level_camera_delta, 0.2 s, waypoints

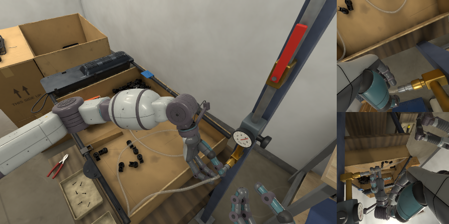R 199 443 158, -22 -20 95, -69 72 -2, 18, tips 21 39 153, 29 77 155, 6 77 154. L 161 588 275, 67 34 -66, 38 -92 -9, 27, tips 21 -35 153, 30 -82 155, 5 -83 154. Camera 853, 0 72 69, 100 0 0

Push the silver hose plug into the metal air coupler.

R499499500500500500501t500500500i500500500m500499500 L468489520506504500499t500500500i500499500m500500500
